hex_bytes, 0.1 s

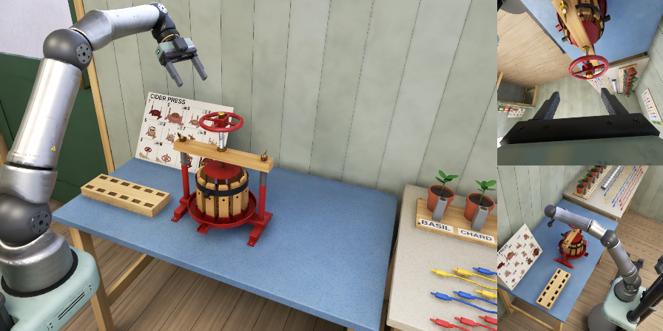R -163 341 1078, 51 70 -51, 71 -1 71, 80. Base. Camera 832, 1 51 86, 100 -2 0

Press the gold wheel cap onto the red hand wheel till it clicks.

done
